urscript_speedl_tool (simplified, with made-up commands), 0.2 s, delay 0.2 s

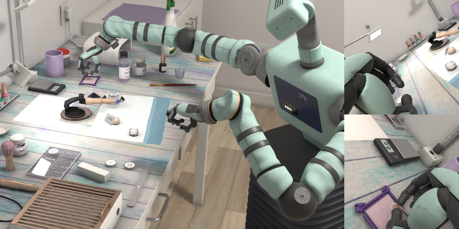R -278 830 1912, 3 98 -18, -98 0 -18, 2, tips 15 26 91, 16 46 92, 5 37 57. L 44 740 1367, -35 88 31, 89 42 -19, 6, tips 15 -26 91, 15 -53 92, 6 -36 62. Camera 855, 2 46 89, 100 -4 0

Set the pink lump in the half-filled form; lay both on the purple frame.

right: speedl(in_tool([0.001, 0.001, 0.003, 0.00, 0.00, 0.00]), a=5)
right: rq_move(255)
right: set_thumb([0.000, 0.000, 0.000])
right: set_index([0.000, 0.000, 0.000])
right: set_middle([0.000, 0.000, 0.000])
left: speedl(in_tool([0.000, 0.000, 0.000, 0.00, 0.00, 0.00]), a=5)
left: rq_move(236)
left: set_thumb([0.000, 0.000, 0.000])
left: set_index([0.000, 0.000, 0.000])
left: set_middle([0.000, 0.000, 0.000])
